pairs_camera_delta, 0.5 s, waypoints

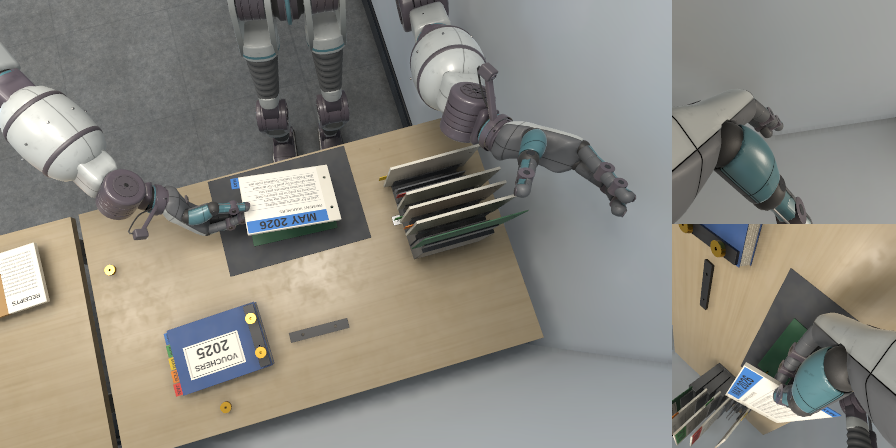R -208 -31 1082, 98 -19 5, 4 45 89, 0, tips 22 48 153, 29 69 155, 6 69 154. L 335 -45 688, -6 71 -70, -100 -10 -1, 119, tips 21 14 152, 30 -130 154, 6 -130 154. Base. Camera 1189, 1 -19 -98

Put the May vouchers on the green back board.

R: position x=-32 y=+6 z=+26 rotation rx=+14.9 ry=-3.5 rz=+1.6 grip=-1 thumb thumb_x=+3 thumb_y=+25 thumb_z=-10 index index_x=+0 index_y=-16 index_z=-6 middle middle_x=+0 middle_y=-7 middle_z=-3 | L: thumb thumb_x=+0 thumb_y=+0 thumb_z=+0 | base forward=+0 left=+0 turn_left=+0.0
